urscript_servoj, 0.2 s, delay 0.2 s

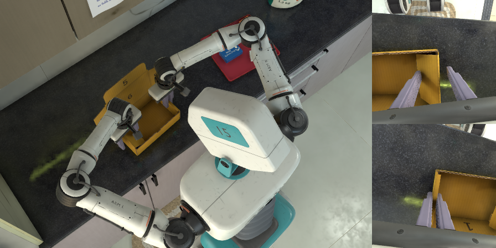R joints 105 26 -110 98 -78 75 -112, 458 -99 50, 1 0 -100, 1 100 0, 9. L joints 109 26 -113 100 -75 73 -107, 450 103 55, 0 0 -100, -9 100 0, 62. Torso joints 316. Base. Camera -130 371 1619, 28 -27 -92, -70 -71 0
servoj([1.8377, 0.4619, -1.9198, 1.7125, -1.3701, 1.3103, -1.9503]) # right
rq_move(238) # right
servoj([1.8959, 0.4603, -1.9742, 1.7408, -1.3170, 1.2820, -1.8684]) # left
rq_move(132) # left
set_torso([0.316])
set_base([0.000, 0.000, 0.0000])

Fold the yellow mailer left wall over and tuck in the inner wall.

servoj([1.8235, 0.4560, -1.9263, 1.6986, -1.3685, 1.3085, -1.9574]) # right
rq_move(255) # right
servoj([1.8707, 0.5132, -2.0192, 1.7816, -1.3853, 1.2339, -1.8807]) # left
rq_move(211) # left
set_base([0.000, 0.000, 0.0004])
